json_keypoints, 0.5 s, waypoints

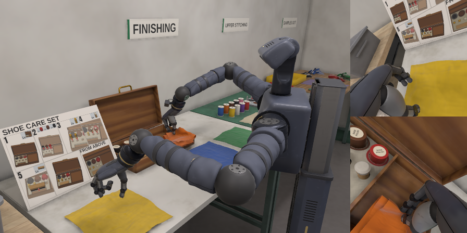R 551 -228 71, -23 9 -97, 90 -35 -25, 0, tips 13 29 123, 23 44 123, 6 45 124, -10 43 56, -22 42 51. L 529 435 115, -1 -1 -100, -98 -19 1, 50, tips 15 -14 125, 24 -80 125, 6 -80 125, -10 -40 66, -21 -39 59. Base. Camera 85 1201 680, 28 -90 -33, -95 -31 3
{"right": {"points": [578.4, -239.4, 187.0, 541.9, -224.9, 73.1, 559.9, -232.0, 68.2], "thumb": [13.0, 29.2, 123.4], "index": [23.1, 43.6, 123.3], "middle": [6.1, 44.5, 124.0], "ring": [-10.0, 43.1, 55.9], "little": [-21.9, 41.7, 50.7]}, "left": {"points": [529.5, 435.6, 235.4, 494.1, 428.2, 115.7, 563.3, 441.4, 115.2], "thumb": [15.0, -14.3, 124.7], "index": [24.1, -79.6, 125.2], "middle": [6.4, -79.7, 125.3], "ring": [-9.8, -40.0, 66.1], "little": [-21.0, -39.3, 59.2]}, "base": [0.0, 0.0, 0.000]}

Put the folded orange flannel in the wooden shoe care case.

{"right": {"points": [602.3, -248.9, 173.9, 571.2, -235.8, 58.3, 589.4, -242.9, 54.3], "thumb": [19.1, 64.9, 107.5], "index": [17.0, 30.6, 115.9], "middle": [3.5, 29.8, 114.0], "ring": [-10.2, 43.3, 55.7], "little": [-21.5, 41.7, 50.7]}, "left": {"points": [529.5, 435.6, 235.4, 494.1, 428.3, 115.7, 563.3, 441.5, 115.1], "thumb": [15.1, -13.8, 123.8], "index": [24.0, -79.7, 125.2], "middle": [6.4, -79.8, 125.3], "ring": [-9.8, -40.0, 66.3], "little": [-21.4, -39.4, 58.7]}, "base": [-0.2, 0.0, 0.000]}
